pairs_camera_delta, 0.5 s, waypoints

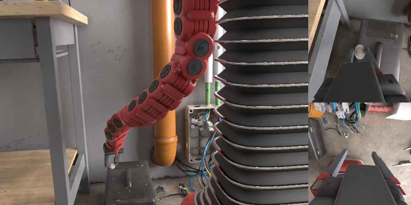R 391 -16 1412, 3 98 21, 99 -5 9, 80. L -191 272 1336, -18 69 70, 93 -10 34, 35. Camera 789, -3 -98 -21

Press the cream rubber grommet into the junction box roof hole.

R: position x=+0 y=+0 z=+0 | L: position x=+19 y=-15 z=-3 rotation rx=+0.0 ry=+0.1 rz=-0.5 grip=-5
